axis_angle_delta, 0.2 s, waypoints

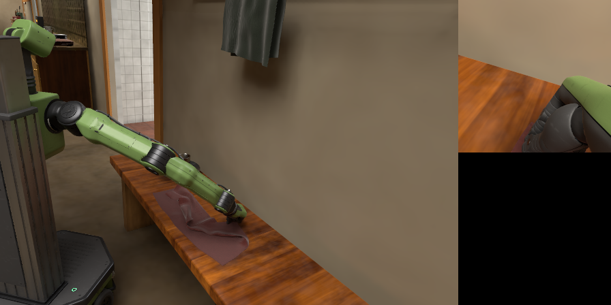R 240 -721 15, 28 28 -92, 71 -71 0, 0, tips 16 41 126, 18 50 125, 6 45 63, -10 43 56. Camera -913 -887 796, 92 15 -37, 19 -98 7

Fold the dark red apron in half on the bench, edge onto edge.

position: 0.0 0.1 -0.3; rotation: -0.32 -0.67 -0.67 0.1; thumb: 0.1 2.2 -0.8; index: 0.2 -1.7 -0.7; middle: 0.0 0.0 0.0; ring: 0.0 -0.1 0.1
